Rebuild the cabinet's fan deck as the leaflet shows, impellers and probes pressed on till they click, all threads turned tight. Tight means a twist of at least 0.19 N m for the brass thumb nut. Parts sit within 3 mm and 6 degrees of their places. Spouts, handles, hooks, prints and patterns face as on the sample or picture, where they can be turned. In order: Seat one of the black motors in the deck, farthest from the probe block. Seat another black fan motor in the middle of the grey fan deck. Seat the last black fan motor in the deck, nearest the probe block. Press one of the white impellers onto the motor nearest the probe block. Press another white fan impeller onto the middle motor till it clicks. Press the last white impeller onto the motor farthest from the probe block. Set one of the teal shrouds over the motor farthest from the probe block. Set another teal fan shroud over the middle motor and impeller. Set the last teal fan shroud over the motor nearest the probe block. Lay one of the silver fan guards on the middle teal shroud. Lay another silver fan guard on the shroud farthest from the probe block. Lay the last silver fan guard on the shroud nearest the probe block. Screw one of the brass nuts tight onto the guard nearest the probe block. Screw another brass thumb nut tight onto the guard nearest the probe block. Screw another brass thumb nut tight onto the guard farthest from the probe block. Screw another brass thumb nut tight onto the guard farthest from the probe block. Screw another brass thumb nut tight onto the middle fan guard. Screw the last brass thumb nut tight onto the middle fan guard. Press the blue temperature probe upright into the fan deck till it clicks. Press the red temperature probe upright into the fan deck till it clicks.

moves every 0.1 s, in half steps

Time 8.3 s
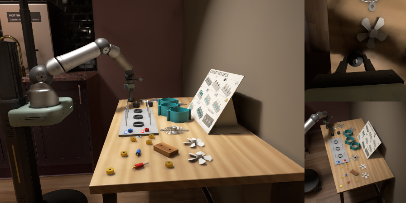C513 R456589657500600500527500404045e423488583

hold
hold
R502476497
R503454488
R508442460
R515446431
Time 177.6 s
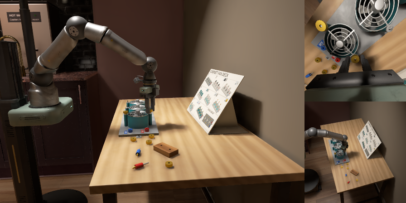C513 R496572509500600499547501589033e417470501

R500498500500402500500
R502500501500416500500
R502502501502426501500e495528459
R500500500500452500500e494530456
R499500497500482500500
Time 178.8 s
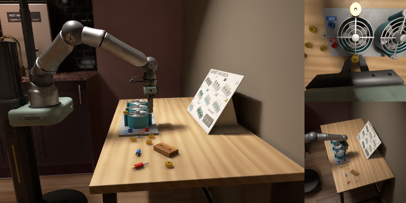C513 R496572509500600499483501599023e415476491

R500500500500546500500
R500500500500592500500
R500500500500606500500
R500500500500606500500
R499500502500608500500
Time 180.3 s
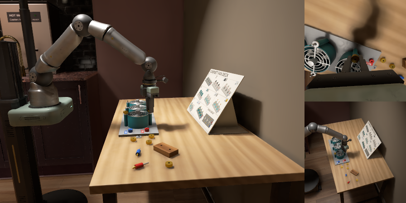C513 R495572509499600500538501408023e419466515

R503500502498608499500
R503500502500608500500
R504500500500608500500
R504500500498606499500
R504500500498606499500
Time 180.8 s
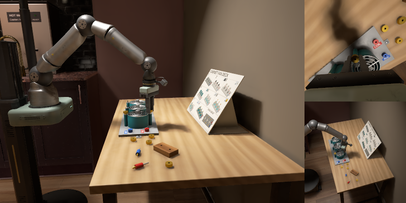C513 R495572509500600501441500419023e421465524

R503502499500608500500
R503502499500608500500
R503502499498608499500
R503502499498608499500
R501502498500606500500
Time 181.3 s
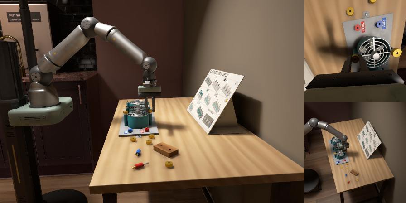C513 R496572509500600500400500510023e423466534

R501502498500606500500
R501502498499608502500
R501502498499608502500
R501502498500608500500
R501502498500608500500
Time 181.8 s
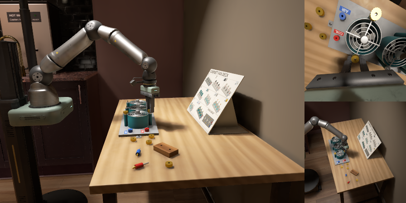C513 R496572509500600500457500590023e425469543

R498502499499608502500
R500502500499604502500
R500502500500590500500
R500502500500576500500
R498502499499568502510e510528540
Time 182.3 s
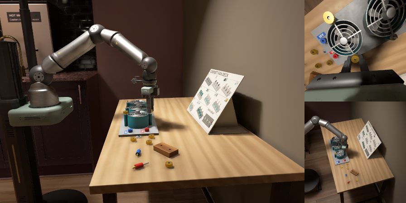C513 R496572509500600500541500591023e427473551

R500502500499542502500e510528540
R500500500500514500500
hold
R500500500500496500500
R501502503500458500500
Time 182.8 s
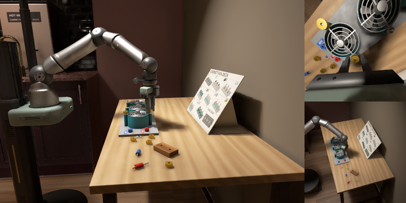C513 R496572509500600500547500588033e428476555

R500500500500416500500
R498498499500398500500
R500500500500392500500
R500500500500392500500
R500500500500392500500
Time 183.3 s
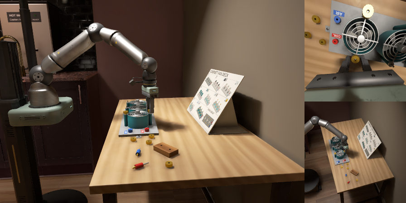C513 R496572509500600500453500588033e426471548

R502500501500392500500
R500500500500392500500
R500498500502392501500
R500498500502394501500
R500500500500394500500
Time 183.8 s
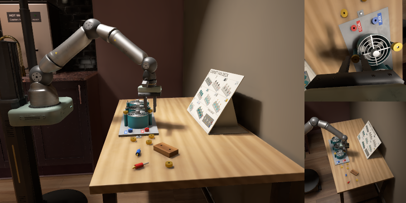C513 R496572509500600500400500505033e424468539

R500500500500392500500
R500500500500392500500
R501500498500394500500
R500500500500394500500
R500500500502392501500
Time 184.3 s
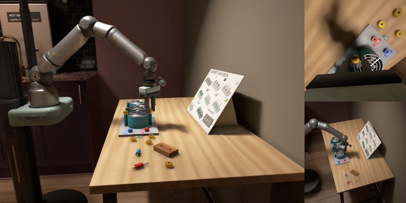C513 R496572509500600500444500417033e422466530

R500500500502392501500
R500500500500394500500
R499500502500394500500
R498500499500392500500
R498500499500392500500
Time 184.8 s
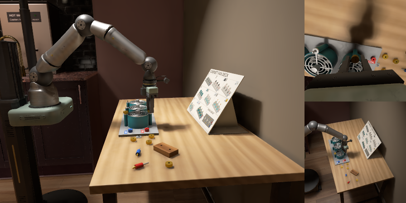C513 R496572509500600500543500410033e420465521

R500500500500394500500
R500500500500394500500
R500500500500392500500
R500500500500392500500
R500500500500392500500
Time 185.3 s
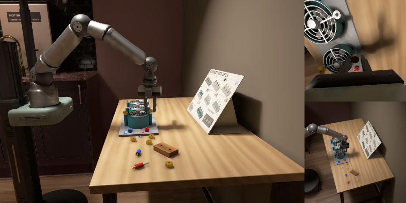C513 R496572509500600500599500490033e418467512

R500500500500394500500
R500500500500394500500
R500500500500392500500
R500500500500392500500
R500500500500394500500
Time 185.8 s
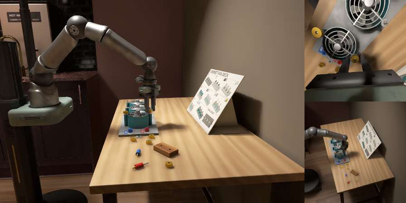C513 R496572509500600499560501580033e417469503

R500500500500394500500
R500500500500408500500
R500502500502424501500
R500502500502432501500e496526462
R500500500500454500500e493528458
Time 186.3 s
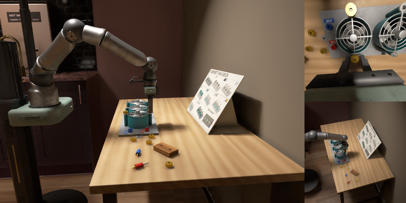C513 R496572509500600500487500599033e416474494

hold
R500498500500498500500
R502500501500500500467
hold
R500500500
hold
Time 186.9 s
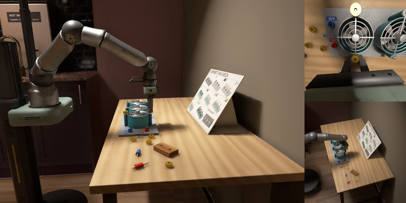C513 R496572509500600500483500599023e415476491

hold
hold
R500500500500546500500
R500500500500592500500
R500500500500606500500
R500500500500606500500
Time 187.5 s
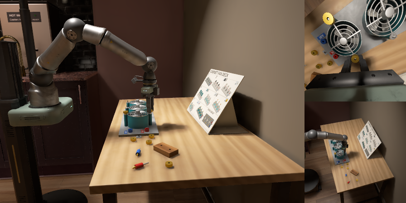C513 R496572509500600500546500589023e416473496

R500500500500608500500
R500500500500608500500
R502500501500608500500
R502502501499608502500
R502502501499608502500e506492528
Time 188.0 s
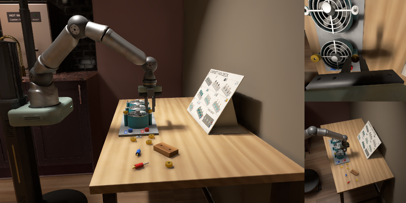C513 R496572509500600500600500505023e417469505

R502502501498608499500
R502502501498606499500
R502502501500606500500
R502502501500606500500
R502502501500608500500
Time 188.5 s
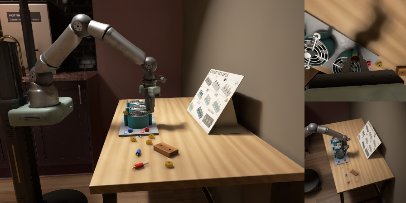C513 R495572509500600500557500418023e419466513

R503502502500608500500
R503502502500608500500
R503502502500608500500
R503502499500606500500
R503502499500606500500
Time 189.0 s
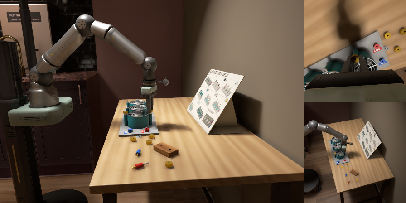C513 R495572509500600501458500409023e420465523

R503502499498608499500
R503502499498608499500
R503502499500608500500
R503502499500608500500
R503502499498606499500
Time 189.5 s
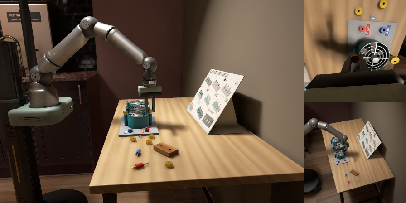C513 R496572509500600501401500489023e422466532

R503502499498606499500
R501502498500608500500
R501502498500608500500
R501502498497606501500
R501502498497608501500e506512528
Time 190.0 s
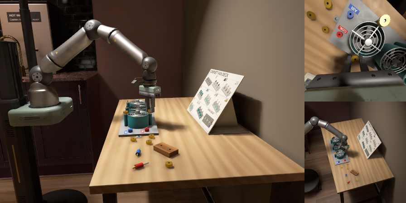C513 R496572509500600500439500579023e424468541

R501502498500608500500
R500502500500608500500
R500502500498604499500
R500502500498590499500
R500502500500576500500
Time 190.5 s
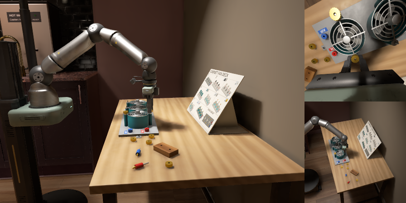C513 R496572509500600500529500596023e426472549

R500502500499568502510e513530546
R500502500499544502500e514534549
hold
hold
R500500500500494500500
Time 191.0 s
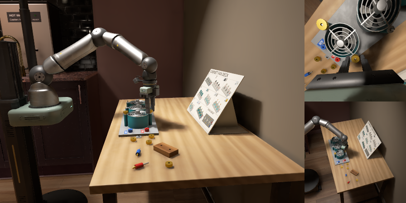C513 R496572509500600500552501585033e428477556

R501500503500458500500
R500500500500416500500
R499500497500396500500
R500500500500392500500
R500498500500392500500
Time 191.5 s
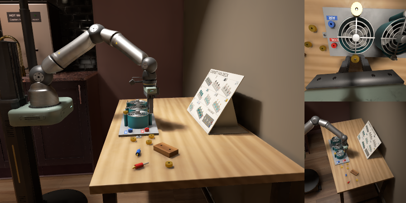C513 R496572509500600499471501596033e426473550

R500500500502394501500
R500500500502394501500
R500500500500392500500
R500500500500392500500
R500500500500392500500
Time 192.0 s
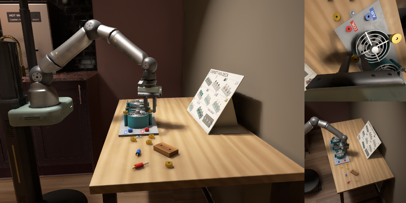C513 R496573509500600500403500525033e424468541

R500500500502394501500
R500498500502394501500
R500500500500392500500
R500500500500392500500
R500500500500394500500
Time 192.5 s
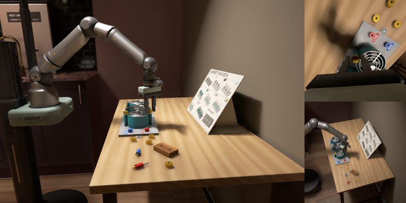C513 R496572509500600500428500430033e422466532

R500500500500392500500
R500500500502392501500
R500500500502394501500
R498502499500392500500
R497500501500392500500
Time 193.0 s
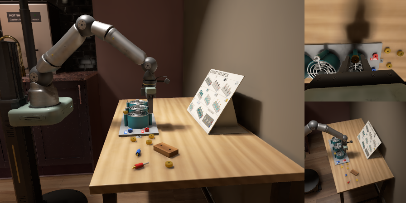C513 R496572509500600500523500403033e421466522

R500500500500394500500
R501500498500394500500
R500500500500392500500
R500500500500392500500
R500500500500394500500
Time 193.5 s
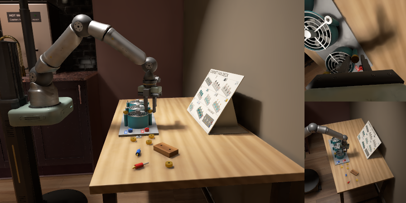C513 R496572509500600500595500470033e419467514

R500500500500392500500
R500502500500392500500
R500502500500394500500
R500500500500394500500
R500498500500392500500
